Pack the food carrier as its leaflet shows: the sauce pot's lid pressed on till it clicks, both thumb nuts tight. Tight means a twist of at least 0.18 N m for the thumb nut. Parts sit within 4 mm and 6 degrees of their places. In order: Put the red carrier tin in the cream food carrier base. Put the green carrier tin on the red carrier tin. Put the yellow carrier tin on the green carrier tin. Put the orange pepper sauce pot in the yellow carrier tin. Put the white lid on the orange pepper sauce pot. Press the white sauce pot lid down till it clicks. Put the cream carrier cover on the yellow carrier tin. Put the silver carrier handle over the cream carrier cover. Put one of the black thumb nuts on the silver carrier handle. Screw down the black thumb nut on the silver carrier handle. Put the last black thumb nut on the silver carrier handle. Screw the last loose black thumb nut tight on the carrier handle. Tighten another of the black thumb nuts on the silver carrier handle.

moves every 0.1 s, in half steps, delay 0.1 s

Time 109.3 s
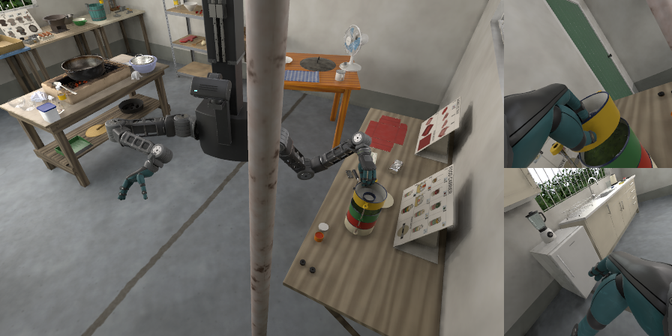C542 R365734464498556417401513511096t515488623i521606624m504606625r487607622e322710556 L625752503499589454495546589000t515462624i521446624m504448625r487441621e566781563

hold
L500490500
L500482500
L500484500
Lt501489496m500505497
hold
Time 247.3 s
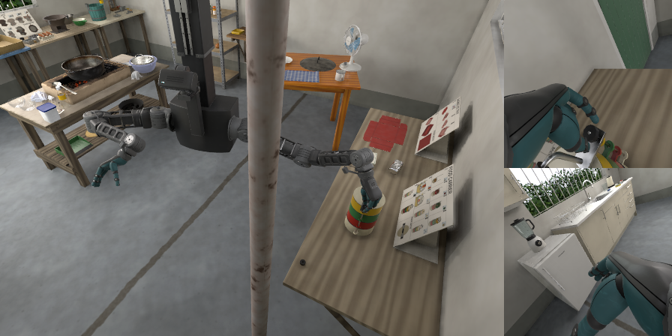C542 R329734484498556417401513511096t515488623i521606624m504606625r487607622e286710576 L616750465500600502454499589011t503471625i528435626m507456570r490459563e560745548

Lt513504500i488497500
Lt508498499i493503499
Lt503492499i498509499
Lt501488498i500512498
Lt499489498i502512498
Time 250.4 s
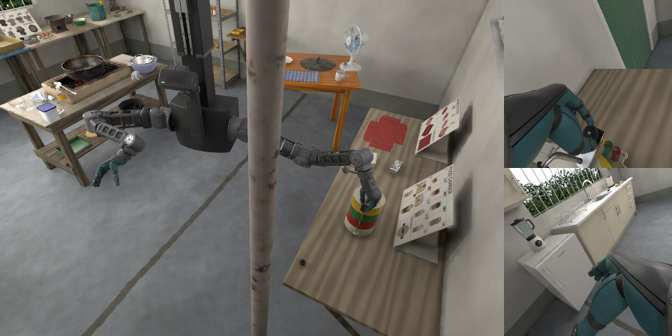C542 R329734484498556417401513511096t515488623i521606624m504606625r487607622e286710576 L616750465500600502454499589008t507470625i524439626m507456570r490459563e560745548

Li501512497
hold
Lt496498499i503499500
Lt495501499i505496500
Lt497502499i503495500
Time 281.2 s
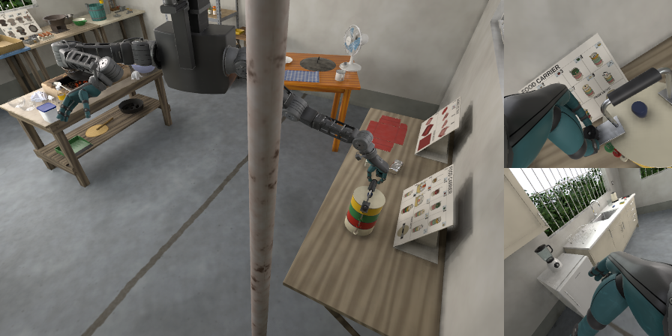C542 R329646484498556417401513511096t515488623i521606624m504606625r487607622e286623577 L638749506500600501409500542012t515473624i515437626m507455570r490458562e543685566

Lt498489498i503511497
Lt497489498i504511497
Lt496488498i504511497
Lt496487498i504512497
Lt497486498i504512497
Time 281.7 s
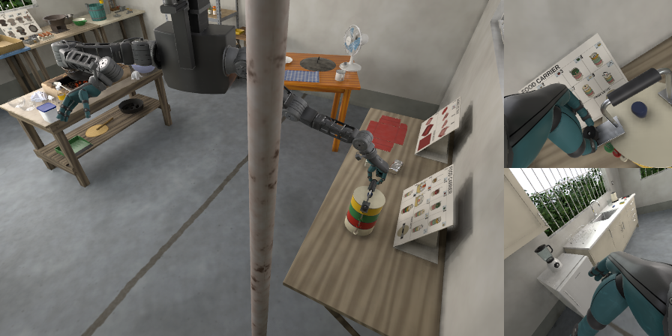C542 R329646484498556417401513511096t515488623i521606624m504606625r487607622e286623577 L638749506500600501409500542010t508472625i522439626m507455570r490458562e543685566

Lt498485498i502512497
Li501512497
Lt501486498i499511497
Lt496498500i503500500
Lt495501500i504497500
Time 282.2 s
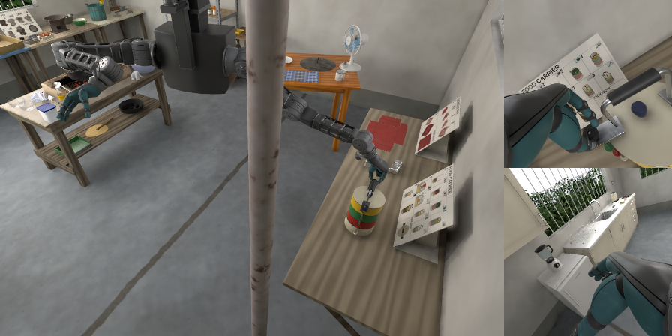C542 R329646484498556417401513511096t515488623i521606624m504606625r487607622e286623577 L638749506500600501409500542004t501469625i528444626m507455570r490458562e543685566

Lt497502499i503495500
Lt503505499i498493500
Lt510507500i491492500
Lt515507500i487494500
Lt512503500i488498500
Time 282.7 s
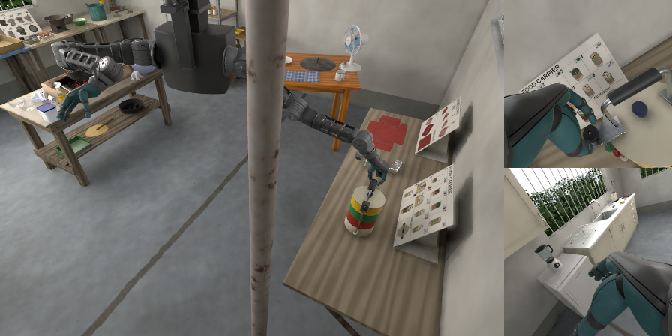C542 R329646484498556417401513511096t515488623i521606624m504606625r487607622e286623576 L638749506500600501409500542017t511476624i519433626m507455570r490458562e543685566

Lt507498499i494503499
Lt503491499i499509499
Lt502488498i501512498
Lt498489499i501512498
Lt498490498i502511497
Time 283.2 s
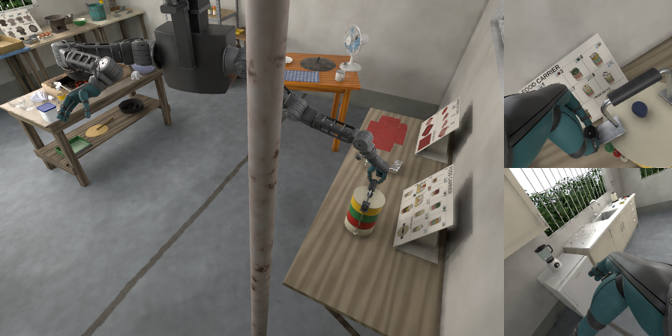C542 R329646484498556417401513511096t515488623i521606624m504606625r487607622e286623577 L638749506500600501409500542012t514473625i515437626m507455570r490458562e543685566

Lt497489498i503511497
Lt497489498i504512497
Lt497488498i505512497
Lt497486498i505512497
Lt497486498i503513497
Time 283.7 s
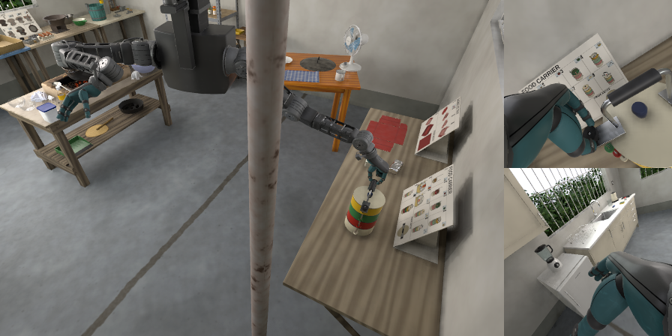C542 R329646484498556417401513511096t515488623i521606624m504606625r487607622e286623576 L638749506500600501409500542010t508472625i523439626m507455570r490458562e543685566

L500502500t499485498i501512497
Li499512497
Lt498497500i503501500
Lt496500500i504498500
Li504496500
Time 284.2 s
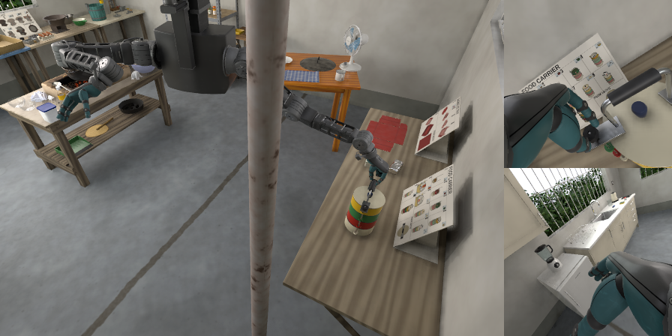C542 R329646484498556417401513511096t515488623i521606624m504606625r487607622e286623576 L638749506500600501409500542006t499469625i530442626m507455570r490458562e543685566

Lt500503500i500495500
Lt507507500i493493500
Lt513508500i488493500
Lt514506500i487495500
Lt510500499i492500499
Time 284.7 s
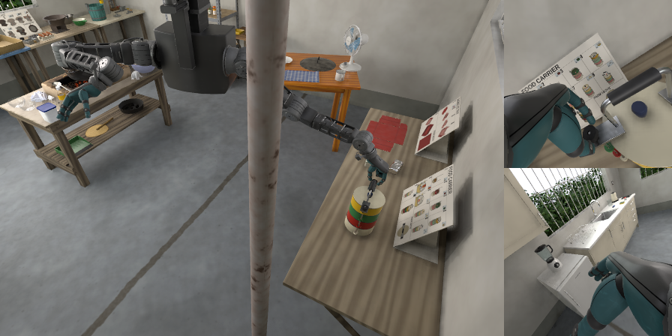C542 R329646484498556417401513511096t515488623i521606624m504606625r487607622e286623576 L638749506500600501409500542018t511477625i519433626m507455570r490458562e543685566

Lt505493499i497507499
Lt502488498i500512498
Lt498488498i501512498
Li502511497
Lt497489498i503511497
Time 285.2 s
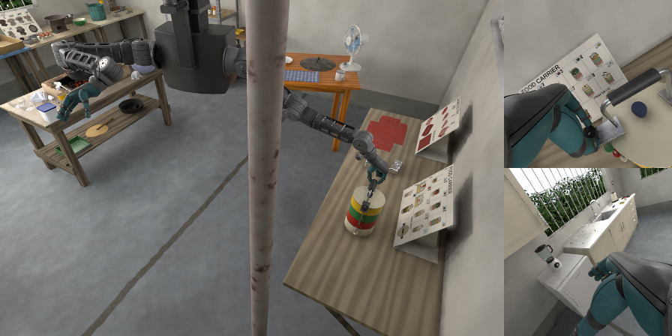C542 R329646484498556417401513511096t515488623i521606624m504606625r487607622e286623577 L638749506500600501409500542012t515473625i516437626m507455570r490458562e543685566

Lt497489498i504511497
Lt496488498i504511497
Lt496487498i504512497
Lt497486498i503512497
Lt498485498i502512497
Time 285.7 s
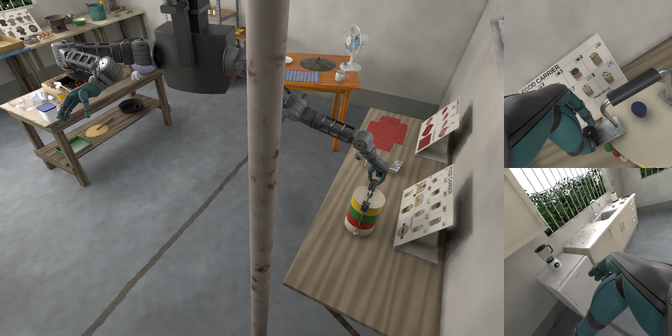C542 R329646484498556417401513511096t515488623i521606624m504606625r487607622e286623577 L638749506500600501409500542008t506471625i525441626m507455570r490458562e543685566

Li500512497
Lt496496499i503502500
Lt496498499i504499500
Lt495500500i505497500
Lt498502500i502496500
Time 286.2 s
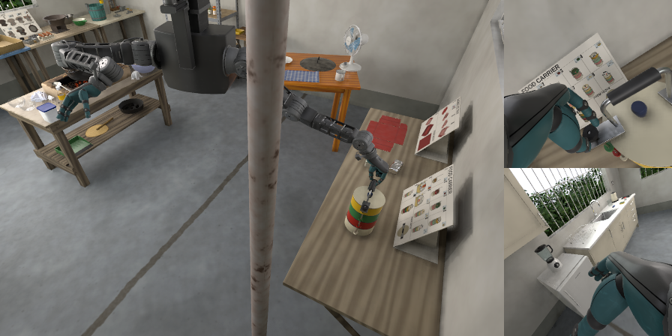C542 R329646484498556417401513511096t515488623i521606624m504606625r487607622e286623576 L638749506500600501409500542006t499470625i531441626m507455570r490458562e543686566

Lt504505500i496493500
Lt511507500i489492500
Lt514507500i486494500
Lt511503499i489498499
Lt506496499i495505499
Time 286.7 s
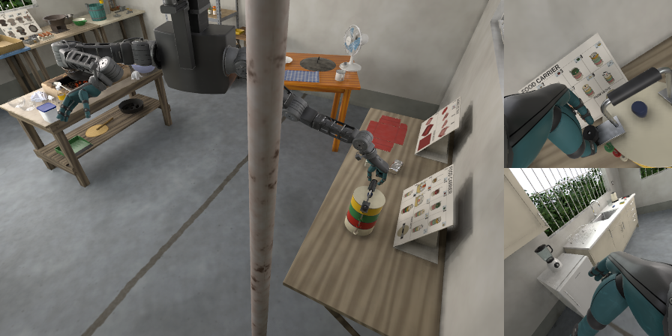C542 R329646484498556417401513511096t515488623i521606624m504606625r487607622e286623576 L638749506500600501409500542017t514476624i516434625m507455570r490458562e543685566

Lt503490498i500510498
Lt501488498i501513498
Lt499490498
Lt498490498i502511497
Lt497489498i504511497
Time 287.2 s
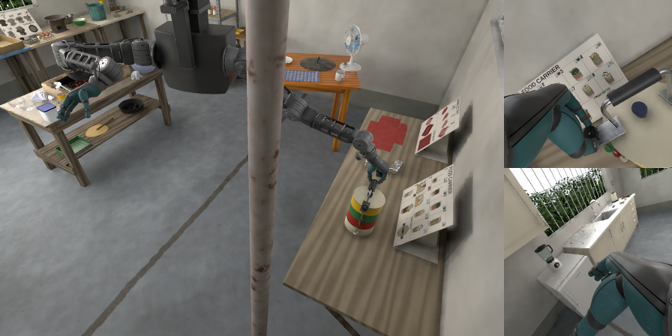C542 R329646484498556417401513511096t515488623i521606624m504606625r487607622e286623577 L638749506500600501409500542012t514473624i516437626m507455570r490458562e543685566

Lt497488498i505512497
Lt496487498i504512497
Lt497486498i504513497
Lt498486498i503513497
Lt499485498i501513497
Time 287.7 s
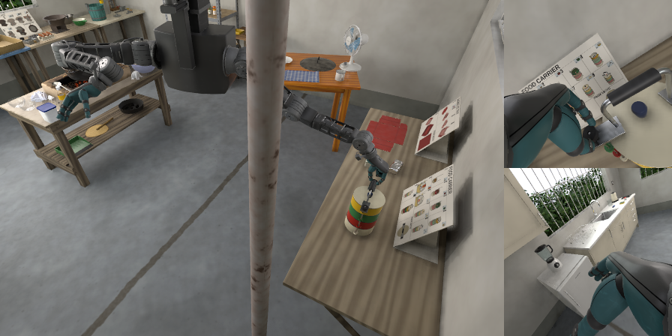C542 R329646484498556417401513511096t515488623i521606624m504606625r487607622e286623576 L638749506500600501409500542007t504470625i526442626m507455570r490458562e543685566

hold
Lt497498500i502500500
Lt497501500i505497500
Lt497501500i504496500
Lt502504500i500494500
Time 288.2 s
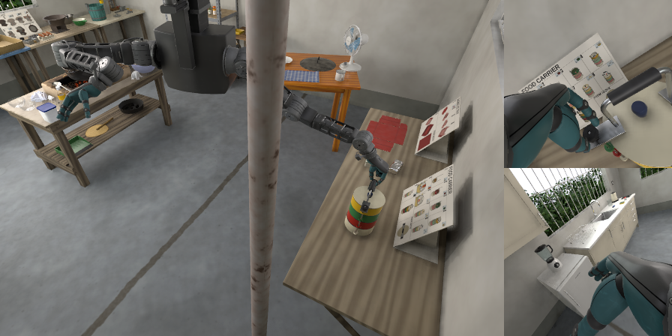C542 R329646484498556417401513511096t515488623i521606624m504606625r487607622e286623576 L638749506500600501409500542006t499470625i531441626m507455570r490458562e543686566

Lt509507500i492493500
Lt514507500i487493500
Lt513505500i487496500
Lt508499499i493502499
Lt504492498i498509498
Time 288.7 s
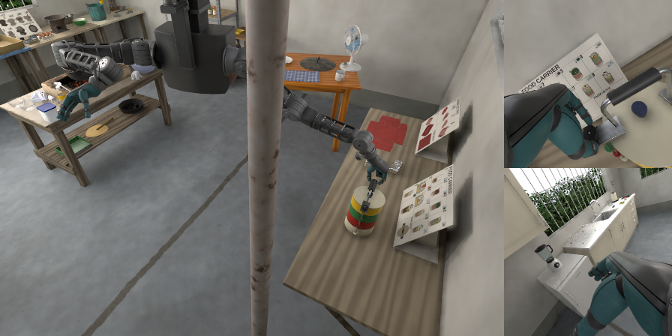C542 R329646484498556417401513511096t515488623i521606624m504606625r487607622e286623576 L638749506500600501409500542015t515475624i516435626m507455570r490458562e543685566

Lt501488498i500513498
Lt498489498i501512498
Li502511497
Lt497489498i503511497
Lt497488498i504511497
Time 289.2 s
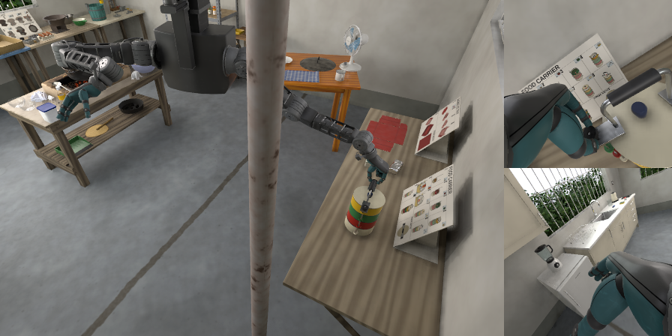C542 R329646484498556417401513511096t515488623i521606624m504606625r487607622e286623577 L638749506500600501409500542012t514474624i517438626m507455570r490458562e543685566

Lt496487498i504511497
Lt496486498i504512497
Lt497486498i503512497
Lt498485498i502512497
Li500512497
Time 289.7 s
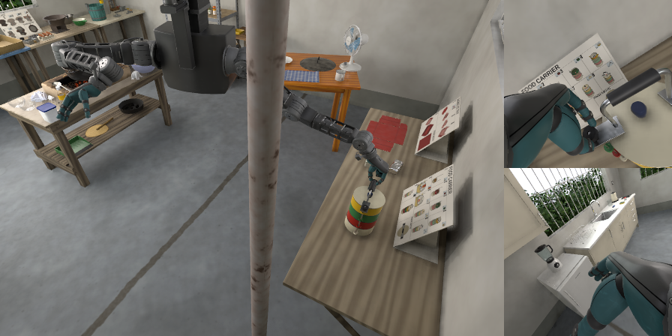C542 R329646484498556417401513511096t515488623i521606624m504606625r487607622e286623577 L638749506500600501409500542007t505470625i525442626m507455570r490458562e543686566

Lt497496500i504501500
Lt496499500i504498500
Lt496500500i505497500
Lt499503499i501495500
Lt506506500i495493500
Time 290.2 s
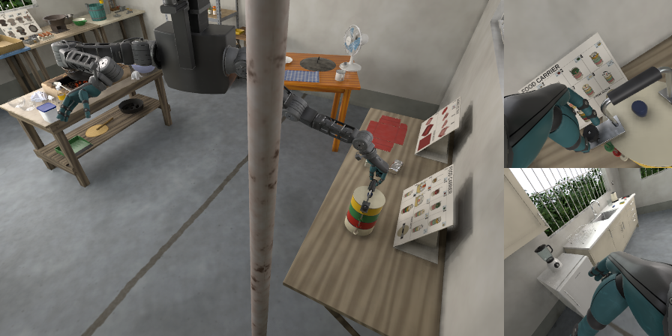C542 R329646484498556417401513511096t515488623i521606624m504606625r487607622e286623576 L638749506500600501409500542007t499470625i531440626m507455570r490458562e543685566

Lt512508500i488492500
Lt514506500i486495500
Lt510501499i490500499
Lt505495499i496506499
Lt502489498i500511498
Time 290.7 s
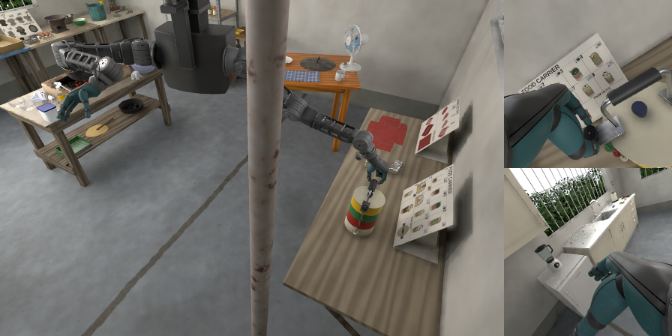C542 R329646484498556417401513511096t515488623i521606624m504606625r487607622e286623576 L638749506500600501409500542015t515475624i515435625m507455570r490458562e543685566

Lt501488498i501512498
Lt498490498i502512497
Li503512497
Lt497489498i504512497
Lt496488498i504512497
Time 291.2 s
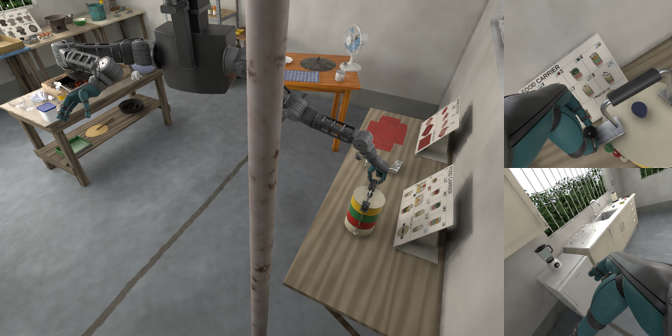C542 R329646484498556417401513511096t515488623i521606624m504606625r487607622e286623577 L638749506500600501409500542012t513473624i517437626m507455570r490458562e543685566

Lt496487498i504512497
Lt497486498i504513497
Lt498486498i503513497
Lt500485498i501513497
L500502500
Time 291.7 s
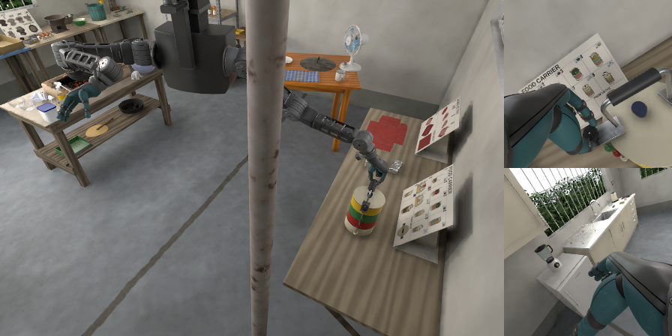C542 R329646484498556417401513511096t515488623i521606624m504606625r487607622e286623576 L638749506500600501409500542005t502469625i527443626m507455570r490458562e543685566

Lt497498500i503500500
Lt496501500i505497500
Lt497502500i503496500
Lt503505500i498494500
Lt510507500i491492500
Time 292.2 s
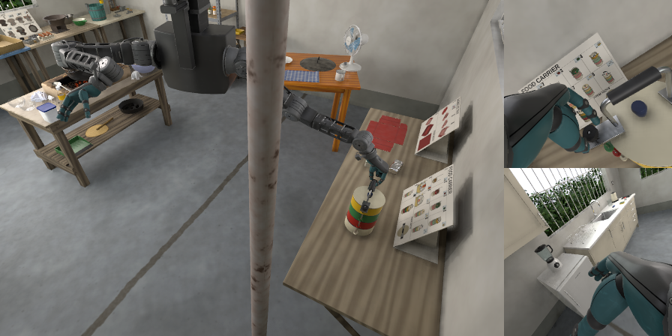C542 R329646484498556417401513511096t515488623i521606624m504606625r487607622e286623576 L638750506500600501409500542009t499471625i530439626m507455570r490458562e543686566

Lt515507500i487493500
Lt512504500i488497500
Lt507498499i493503499
Lt503491498i498510498
Lt501487498i501513498
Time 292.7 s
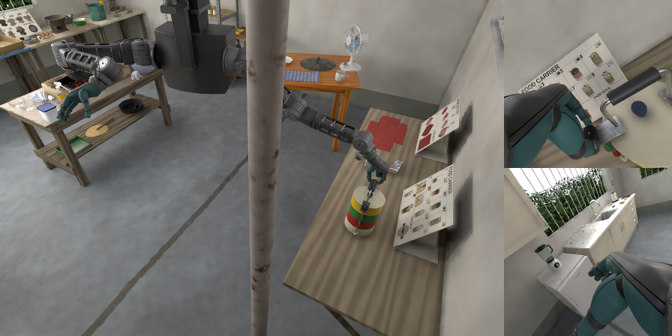C542 R329646484498556417401513511096t515488623i521606624m504606625r487607622e286623577 L638749506500600501409500542013t515473624i515436626m507455570r490458562e543686566

Lt499489498i502512497
Lt498490498
Lt497489498i503511497
Lt496488498i504511497
Lt496487498i505512497
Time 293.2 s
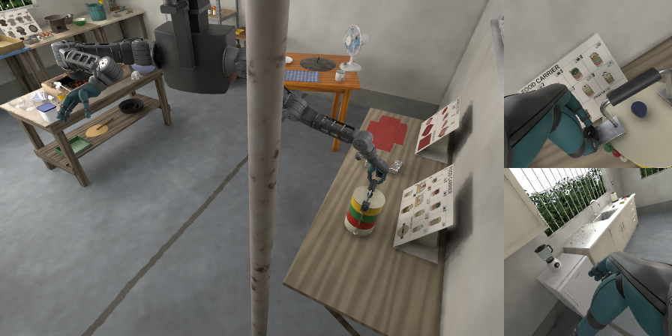C542 R329646484498556417401513511096t515488623i521606624m504606625r487607622e286623577 L638749506500600501409500542011t511473625i519438626m507455570r490458562e543686566

Lt496486498i504512497
Lt497486498i503513497
Lt499486498i502512497
Lt501486498i500512497
Lt497497500i503501500
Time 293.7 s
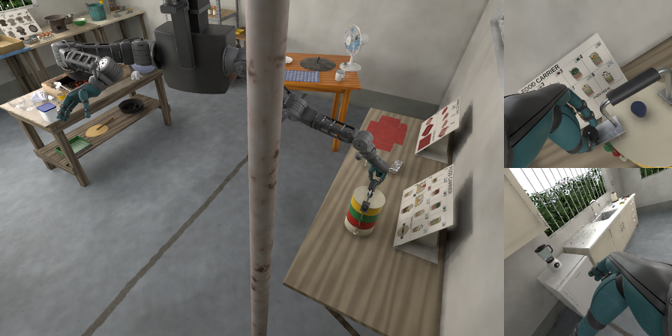C542 R329646484498556417401513511096t515488623i521606624m504606625r487607622e286623576 L638749506500600501409500542004t502469625i527444626m507455570r490458562e543686566

Lt495500500i504498500
Lt496501500i505496500
Lt500503500i500495500
Lt507506500i493493500
Lt513507500i487493500
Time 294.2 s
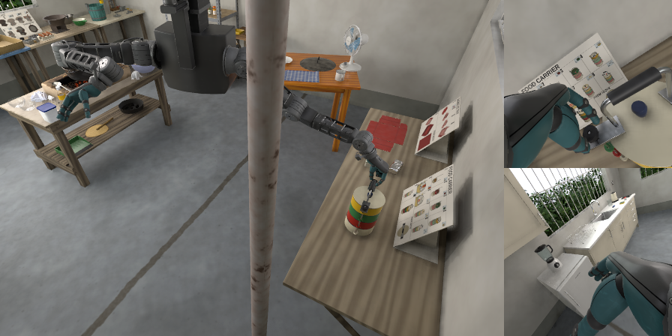C542 R329646484498556417401513511096t515488623i521606624m504606625r487607622e286623576 L638749506500600501409500542010t501472625i528438626m507455570r490458562e543686566

Lt514506499i487495500
Lt510501499i492500499
Lt505494499i497507499
Lt502488498i500512498
Lt498488498i501513498
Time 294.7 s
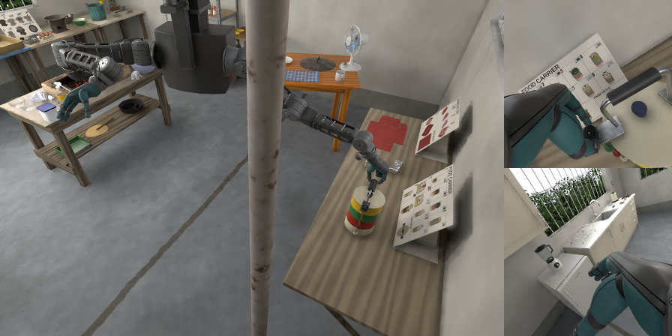C542 R329646484498556417401513511096t515488623i521606624m504606625r487607622e286623577 L638749506500600501409500542012t516473624i515436626m507455570r490458562e543685566

Li502512497
Lt497490498i503511497
Lt497489498i504512497
Lt496488498i505512497
Lt496487498i504512497
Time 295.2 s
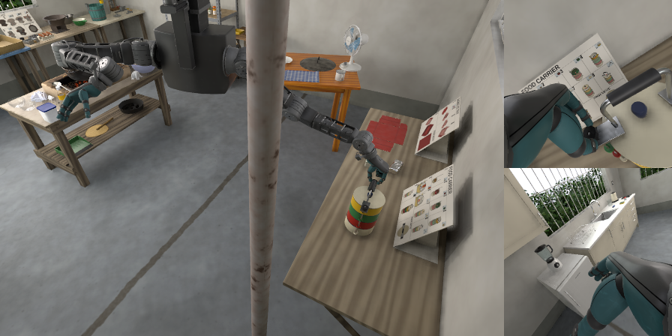C542 R329646484498556417401513511096t515488623i521606624m504606625r487607622e286623577 L638749506500600501409500542011t510472625i521438626m507455570r490458562e543686566

Lt497486498i504513497
Lt498486498
Lt500485498i500512496
Lt497496500i503502500
Lt497499500i504499500
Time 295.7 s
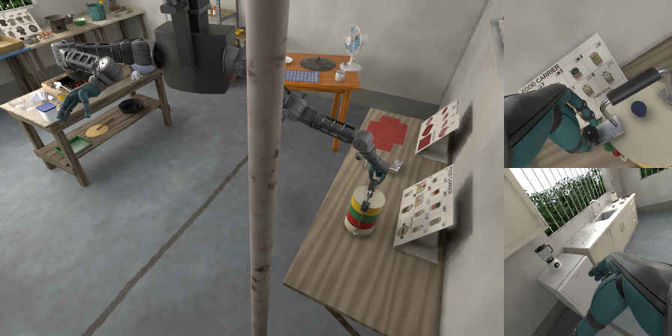C542 R329646484498556417401513511096t515488623i521606624m504606625r487607622e286623576 L638749506500600501409500542005t502469625i528443626m507455570r490458562e543686566

Lt496501500i505498500
Lt498502500i502496500
Lt504506500i496494500
Lt511507500i489493500
Lt515507500i486494500
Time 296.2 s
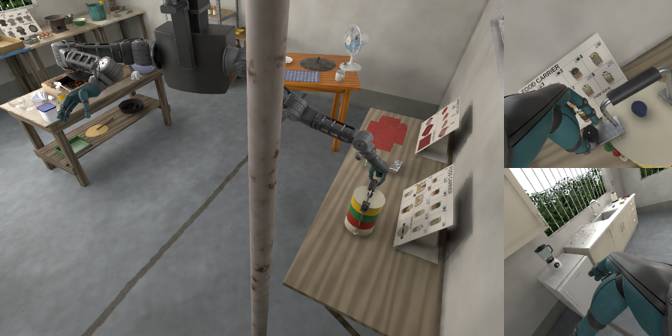C542 R329646484498556417401513511096t515488623i521606624m504606625r487607622e286623576 L638749506500600501409500542015t507475625i523435626m507455570r490458562e543686566

Lt511502499i489498499
Lt506496499i495504499
Lt502490498i499510498
Lt501488498i501512498
Lt499489498i502512498
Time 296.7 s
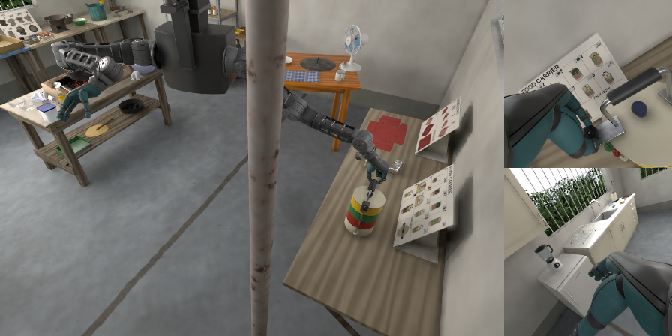C542 R329646484498556417401513511096t515488623i521606624m504606625r487607622e286623577 L638749506500600501409500542012t515473624i515437626m507455570r490458562e543686566

Lt498490498
Lt497489498i503511497
Lt497488498i505512497
Lt496487498
Lt497486498i504512497
Lt498485498i503512497
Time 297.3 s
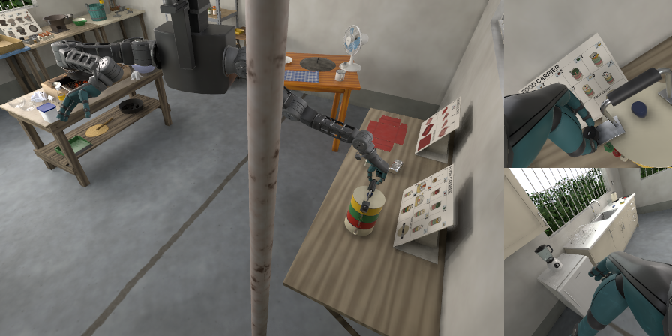C542 R329646484498556417401513511096t515488623i521606624m504606625r487607622e286623577 L638749506500600501409500542010t508472625i522439626m507455570r490458562e543686566

Lt499485498i501512497
Li499511497
Lt497498500i503500500
Lt496500500i505497500
Lt496501500i504496500
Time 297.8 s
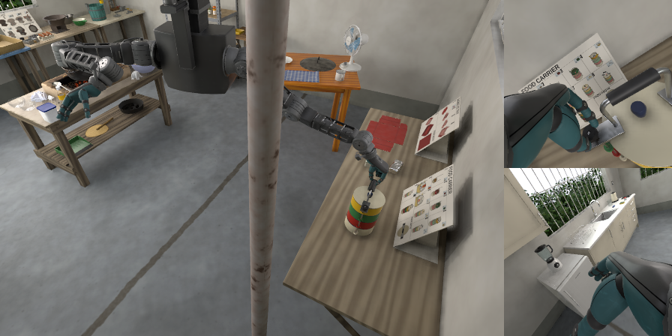C542 R329646484498556417401513511096t515488623i521606624m504606625r487607622e286623576 L638749506500600501409500542005t501469625i528443626m507455570r490458562e543686566

Lt501504500i499494500
Lt509507500i492493500
Lt514507500i487493500
Lt513505499i487496500
Lt508499499i493502499
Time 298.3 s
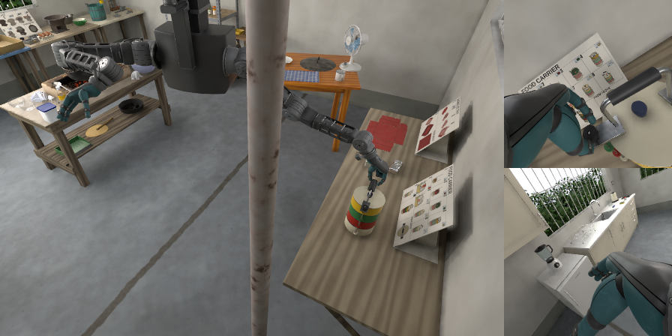C542 R329646484498556417401513511096t515488623i521606624m504606625r487607622e286623576 L638749506500600501409500542017t510476625i520433626m507455570r490458562e543686566

Lt504492498i498508498
Lt502488498i501512498
Lt499489498i502512498
Lt498490498
Lt497490498i503512497
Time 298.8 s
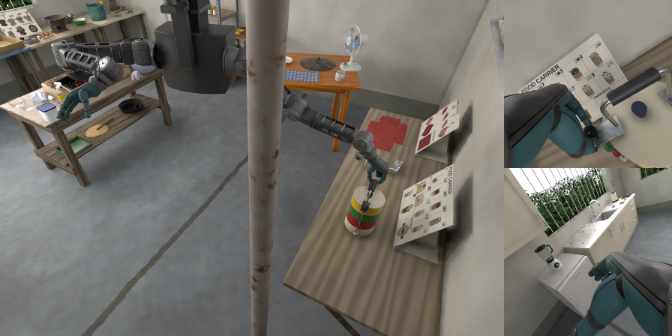C542 R329646484498556417401513511096t515488623i521606624m504606625r487607622e286623577 L638749506500600501409500542012t515473624i516437626m507455570r490458562e543685566

Lt497489498i504512497
L501502502t496488498i504512497
Lt496487498i504512497
Lt496486498i502512497
Lt498485498i502512497
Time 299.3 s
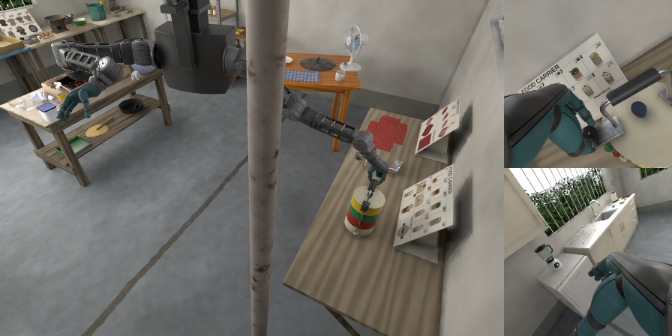C542 R329646484498556417401513511096t515488623i521606624m504606625r487607622e286623577 L638749506500600501409500542009t508472625i524440626m507455570r490458562e543685566

Lt499485498i500512497
Lt496496500i503501500
Lt495499499i503498500
Lt495500499i504496500
Lt499503500i501495500
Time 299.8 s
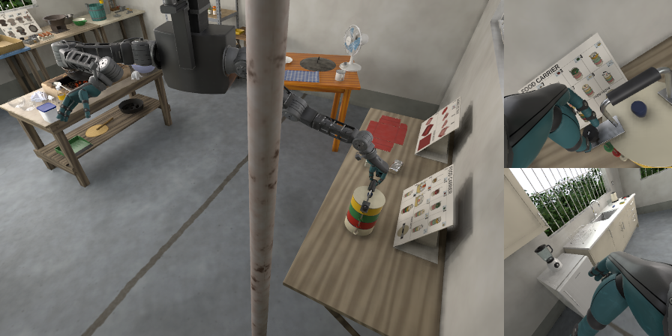C542 R329646484498556417401513511096t515488623i521606624m504606625r487607622e286623576 L638750506500600501409500542006t499469624i530442626m507455570r490458562e543685566

Lt506506500i495493500
Lt512508500i488493500
Lt514506500i486495500
Lt510502500i490499500
Lt505495499i496506499
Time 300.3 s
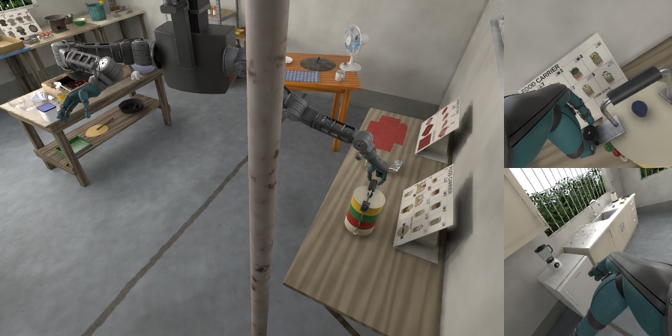C542 R329646484498556417401513511096t515488623i521606624m504606625r487607622e286623576 L638750506500600501409500542018t514477625i516433626m507455570r490458562e543685566

Lt502489498i500511498
Lt502487498i502512498
Lt498490498i502511497
Lt498490498i503511497
Lt497489498i504511497
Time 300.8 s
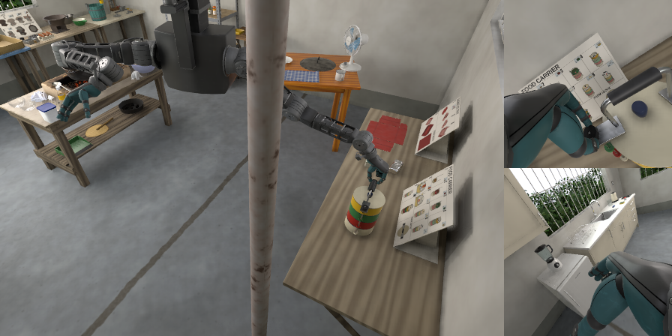C542 R329646484498556417401513511096t515488623i521606624m504606625r487607622e286623577 L638750506500600501409500542012t514473624i516437626m507455570r490458562e543685566

Lt496488498i504512497
Lt496487498i504512497
Lt497486498i503513497
Lt499486498i503513497
Lt501486498
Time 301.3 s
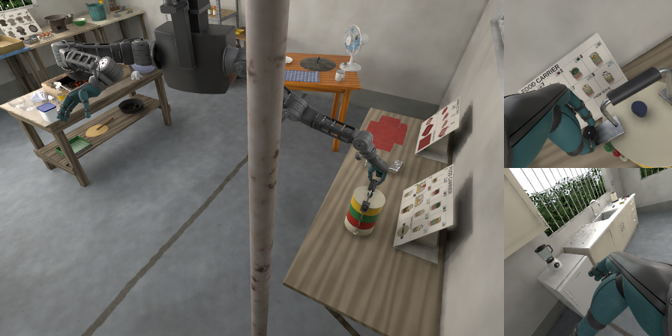C542 R329646484498556417401513511096t515488623i521606624m504606625r487607622e286623576 L638749506500600501409500542008t505471625i524440626m507455570r490458562e543685566

Lt502486498i499512496
Lt497498500i503500500
Lt496501500i505497500
Lt498502500i503496500
Lt503505500i498493500
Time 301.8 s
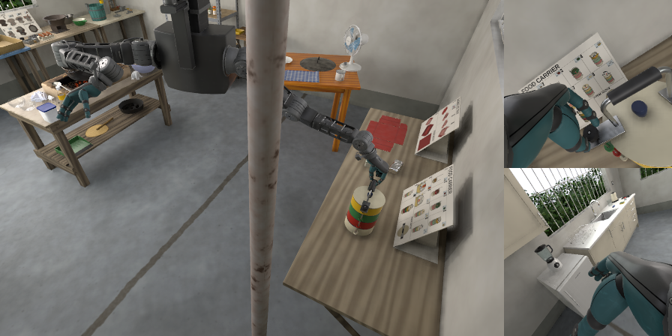C542 R329646484498556417401513511096t515488623i521606624m504606625r487607622e286623577 L638750506500600501409500542006t499469625i532441626m507455570r490458562e543685566

Lt509507500i490492500
Lt514507500i486493500
Lt512504500i488498500
Lt508498499i494504499
Lt503491498i498510498
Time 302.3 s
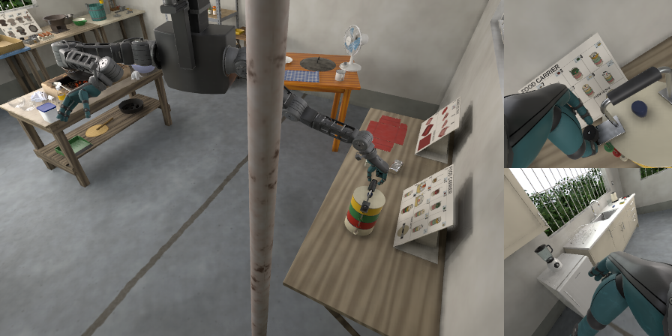C542 R329646484498556417401513511096t515488623i521606624m504606625r487607622e286623577 L638750506500600501409500542017t514477625i516433626m507455570r490458562e543685566

Lt502487498i501512498
Lt498489498i502512498
hold
Lt497489498i503511497
Lt496488498i504511497
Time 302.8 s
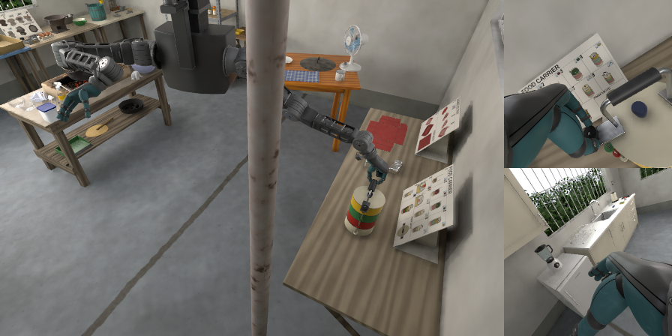C542 R329646484498556417401513511096t515488623i521606624m504606625r487607622e286623577 L638749506500600501409500542012t514473624i516437626m507455570r490458562e543685566

Lt496487498i505512497
Lt496487498
Lt497486498i502513497
Lt498485498i501513497
hold
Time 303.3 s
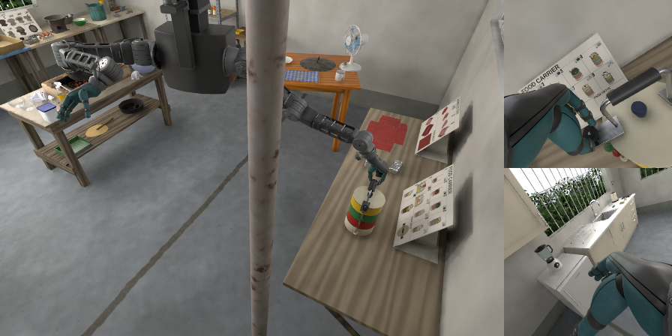C542 R329646484498556417401513511096t515488623i521606624m504606625r487607622e286623577 L638749506500600501409500542008t506471625i525441626m507455570r490458562e543685566

Lt496496499i503501499
Lt496499499i505498499
Lt496501500i505497500
Lt500504500i500495500
L499500498t507507500i493493500
